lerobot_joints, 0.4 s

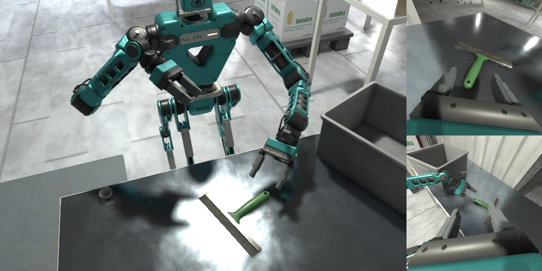R joints 61 49 -29 128 -107 77 3, 460 -125 1097, 63 58 -52, 76 -58 28, 65. L joints 53 22 -47 72 -106 45 -30, 650 42 870, 53 -69 -50, -80 -60 -1, 79. Torso joints 128. Camera 1256 -281 1671, -72 17 -67, 27 96 -6
{"right_j1.pos": 60.8, "right_j2.pos": 48.7, "right_j3.pos": -29.3, "right_j4.pos": 127.5, "right_j5.pos": -107.4, "right_j6.pos": 77.1, "right_j7.pos": 2.7, "right_grip.pos": 69, "left_j1.pos": 52.8, "left_j2.pos": 22.4, "left_j3.pos": -47.0, "left_j4.pos": 71.9, "left_j5.pos": -105.8, "left_j6.pos": 44.8, "left_j7.pos": -29.7, "left_grip.pos": 84, "t1.pos": 128.1}

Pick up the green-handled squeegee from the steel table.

{"right_j1.pos": 60.8, "right_j2.pos": 48.7, "right_j3.pos": -29.3, "right_j4.pos": 127.6, "right_j5.pos": -107.4, "right_j6.pos": 77.1, "right_j7.pos": 2.7, "right_grip.pos": 69, "left_j1.pos": 52.1, "left_j2.pos": 18.6, "left_j3.pos": -47.6, "left_j4.pos": 65.1, "left_j5.pos": -104.3, "left_j6.pos": 41.9, "left_j7.pos": -35.4, "left_grip.pos": 84, "t1.pos": 128.0}
